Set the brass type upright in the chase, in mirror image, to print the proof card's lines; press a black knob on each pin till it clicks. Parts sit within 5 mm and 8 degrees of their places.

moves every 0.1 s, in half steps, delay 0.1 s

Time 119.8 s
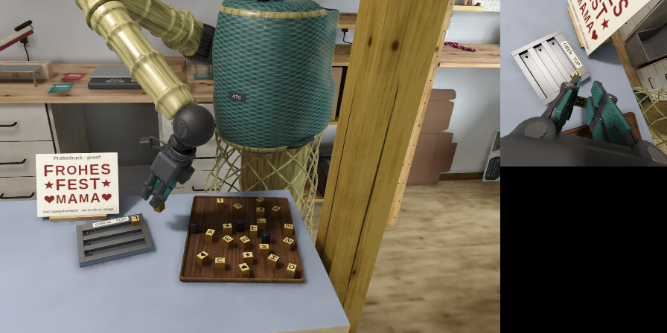C528 R445625449453587515530500596021e401511512

R431508494500418500500e441484550
R433512493498420499500e436490555
R440514493498426499500e436496557
R460518496500450500500e455506537
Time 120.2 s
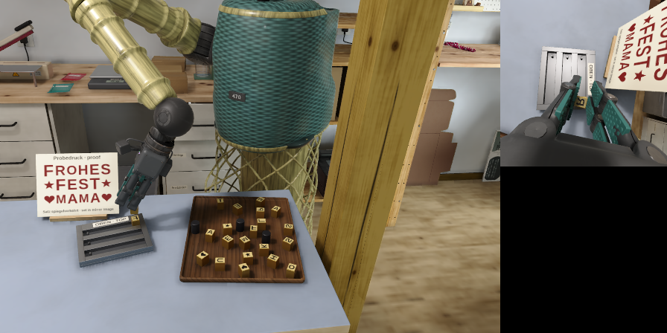C528 R431628447452587486472500596021e388508523

R485520500500476500500e479510513
R498516499500492500500
R501508498500496500500
hold
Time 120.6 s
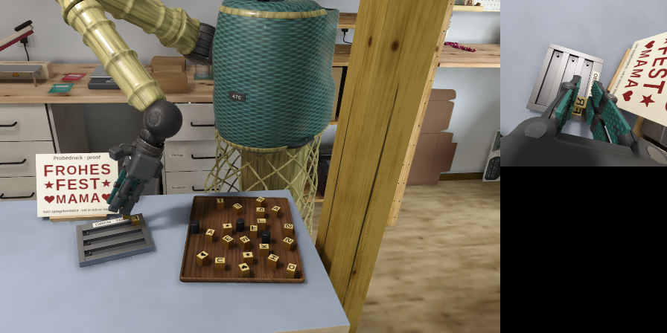C528 R429631447454587480461500592021e385510525

hold
hold
hold
hold
R500506500
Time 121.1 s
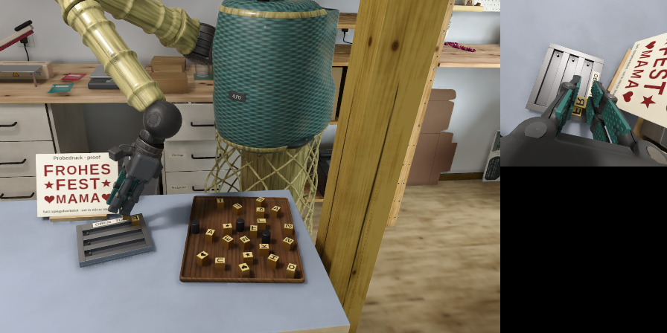C528 R429631447454587480460500592021e385510525

R502514501
R504520502
R504522502
R502522501e500518489
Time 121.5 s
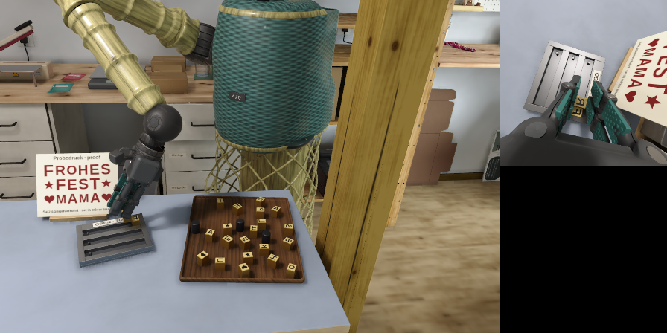C528 R429635447454587480461500592021e386512523

R504520502e498518490
R504516502
R502510501
R502506501
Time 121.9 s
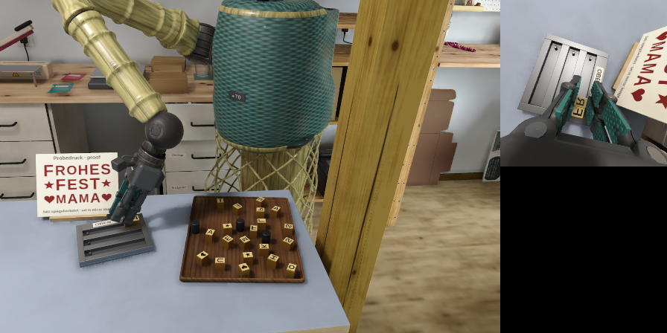C528 R429639447454587480461500592021e385514521

hold
hold
R502502501500500500510
R502502501500500500505
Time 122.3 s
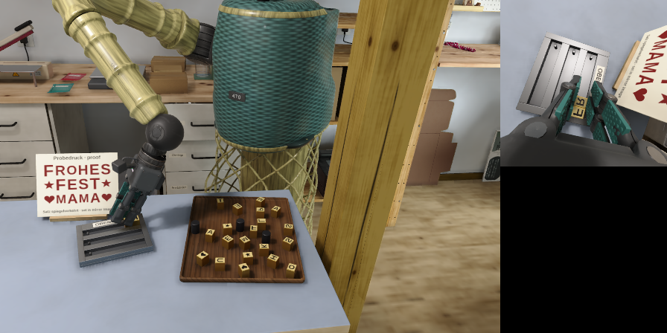C528 R429639448454586480461500592021e386514521

hold
hold
R500496500
R500484500
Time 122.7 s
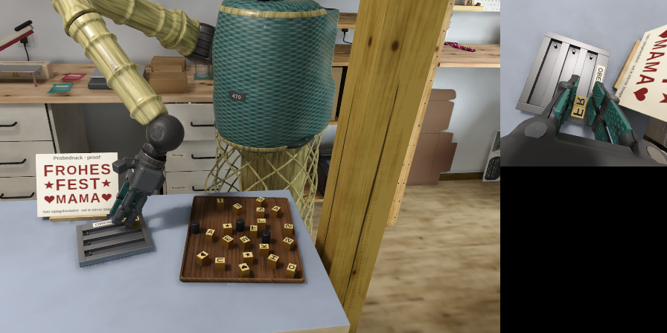C528 R429639448454587480461500592026e386514521

R505470498501502498500
R531462489504508491500e503492503
R562462477508516482508e508504491
R592470464510522472500e518518473
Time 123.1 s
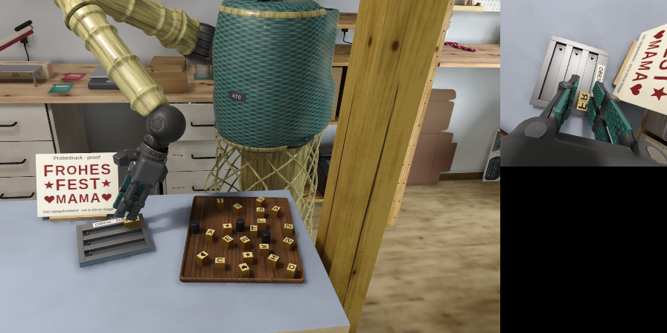C528 R436632445459590485466500594027e387513521

R616476455510524467500e527530459
R628482453509526465500e529540454
R629486454508526462500e529546454
R628490453504526460500e528550456
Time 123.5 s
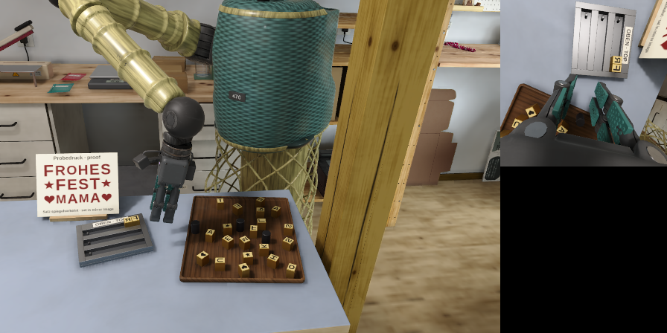C528 R462628435482598498485499599034e393520512

R628494451502528461500e529552458
R628496451502528461500e532556457
R629496450499526462500e530556461
R628498451497526462500e529558463
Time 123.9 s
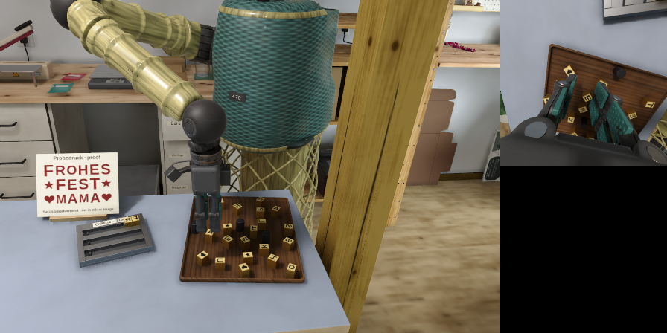C528 R494626423513599499507500600034e401532502

R628500451495528461500e530556465
R628504451493528462500e533552469
R626506452490526463500e538550469
R611510457490524467500e530546476
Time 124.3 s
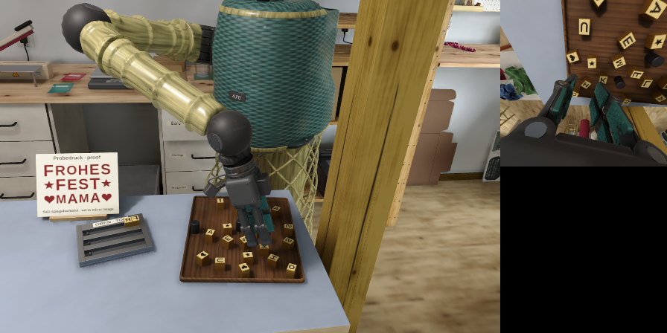C528 R518627414536593492524499597034e409543495

R587514466491520472500e526536481
R552520481493512482500e514528489
R521522492495506491500e505522493
R503516497
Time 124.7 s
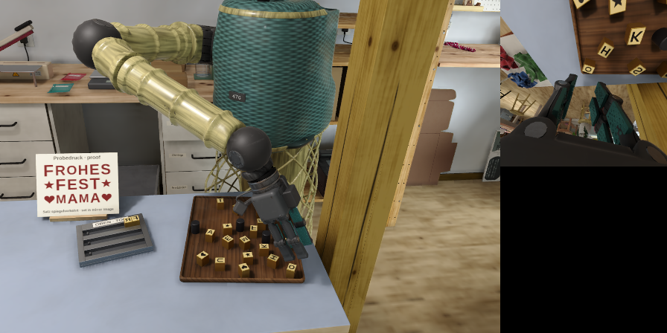C528 R530630409547587484534500594034e414549492

R500508500
hold
hold
R499502502503480512500
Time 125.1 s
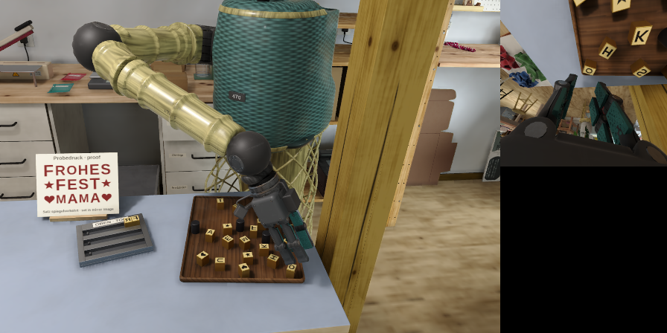C528 R530631409547587483534500594034e413550491

R497502501506460527492
R498502499505448537500e570496474
R500502500503440543500
R498500499499436543500
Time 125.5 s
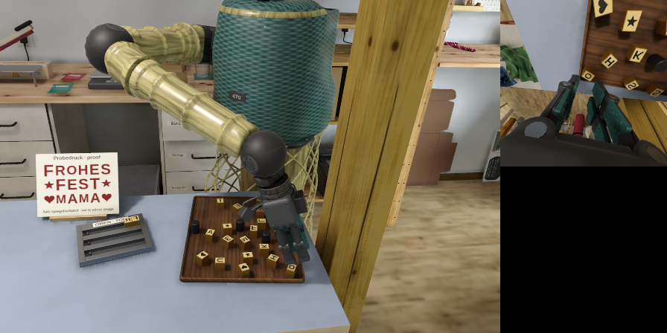C528 R530632409527596500498500600026e427549487

R496498498492436542500e584470482
R495500498487436545500
R495500498482436542500
R497498497479436539500e551452503
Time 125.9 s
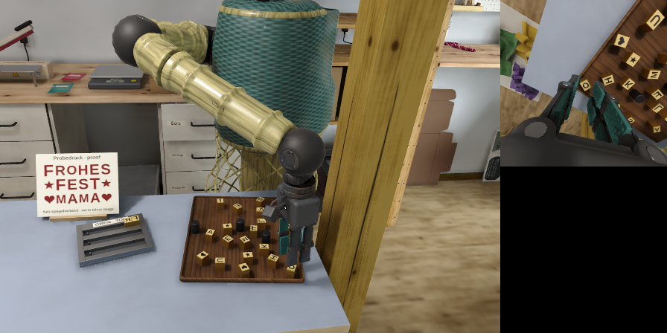C528 R529632408497600497452501588026e443541484

R497498497473436536500
R496498494468436532500e526448509
R498498495468438528500
R499498497469446521500e503454514
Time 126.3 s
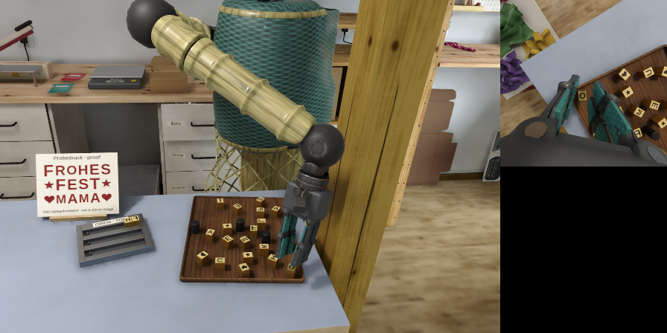C528 R528632407480592466414500551026e449530486

R498500499474456515500
R498500499483474508500
R500500500492490503500
hold
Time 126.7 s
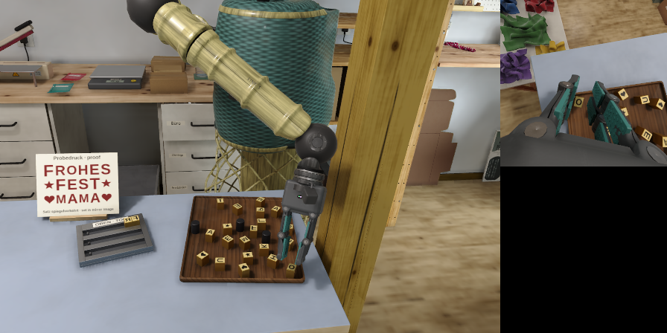C528 R528632407482587453407500536026e449524488

hold
hold
R500500500511520494500e499520493
R499500502525540487508
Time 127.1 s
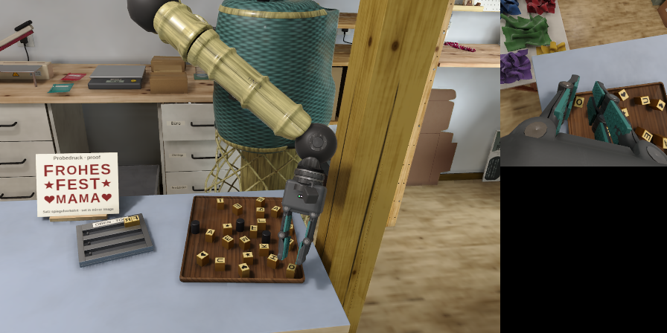C528 R528632407481588457409500541026e449526488

R501500503532552481500
R502500505533560475500e493550486
R504500506531564470500
R502500505527564468500e469554491
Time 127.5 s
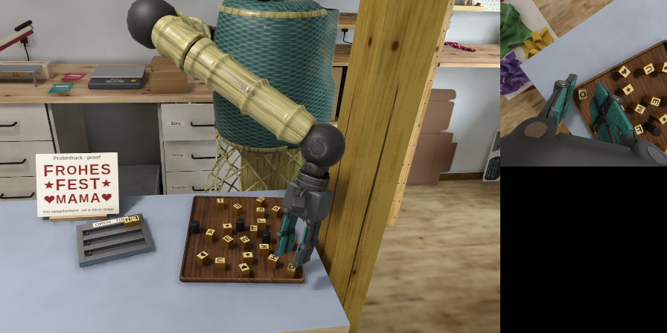C528 R529632408486598487435501576034e447536485

R503498503524562465500
R505500504520562461500
R503498503513562460500e430542506
R503498503510562458500
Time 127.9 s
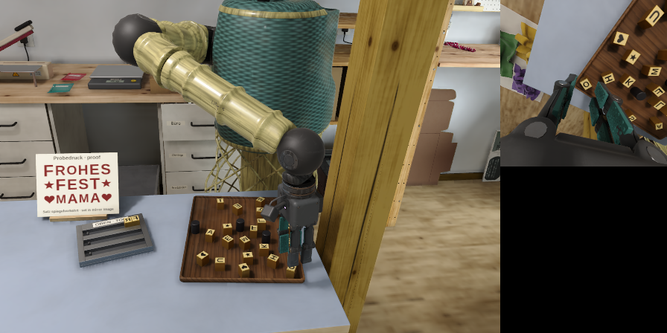C528 R529632409512599502477500597034e435545485

R504498502504562456500
R504498502500562456500
R504498502495556461500e418514527
R504498502492544468500
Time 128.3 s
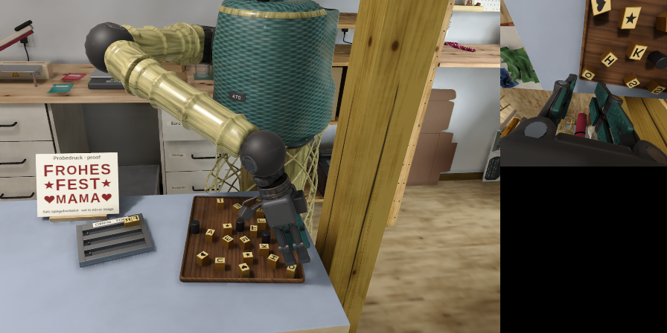C528 R530631409541591491523500597034e418550490

R502500501495526482500
R502500501497510492500
hold
hold
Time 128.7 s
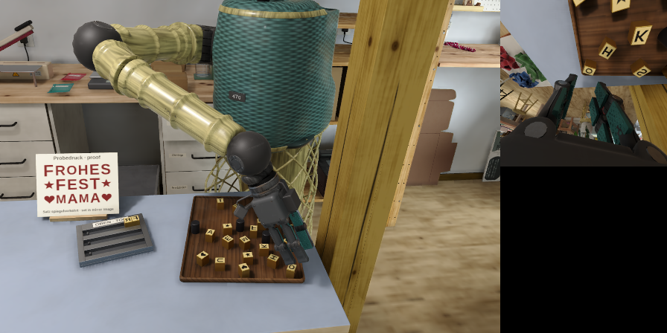C528 R530631409547586483535500594034e413549492

R499510502
R498520504
R501528503
R500528500e502520496
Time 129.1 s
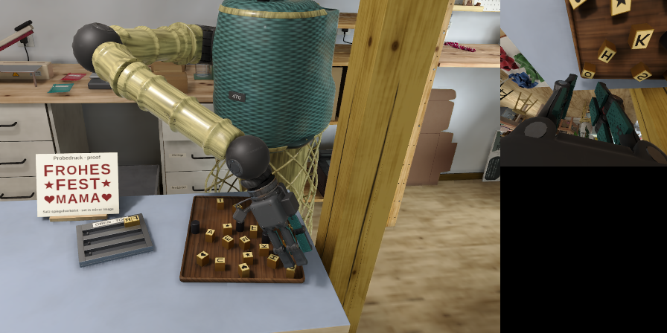C528 R530635409547586483534500594034e413551491

R500526500e502520496
R500518500e501512498
R500510500
hold
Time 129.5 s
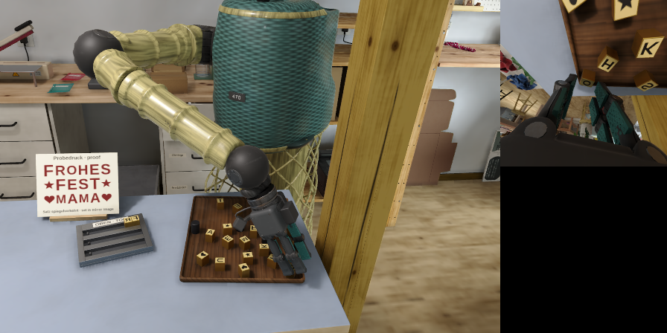C528 R530639409547586483534500594034e414554491

hold
R500498500500500500466
hold
hold
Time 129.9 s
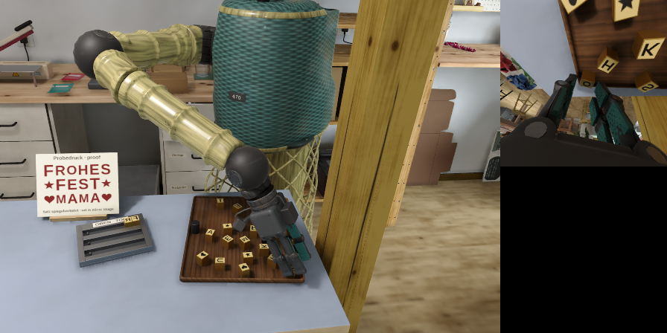C528 R530639409547586483534500594021e414554491

hold
hold
hold
R499484502
R499466502
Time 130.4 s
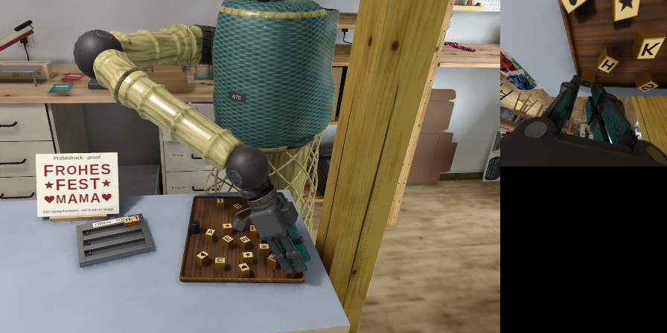C528 R530638409547586483534500594021e413553491

R492454503500496500500
R478454510500492500500e475486513
R445460522500486500500e445498526
R409468532500482500500e416508542
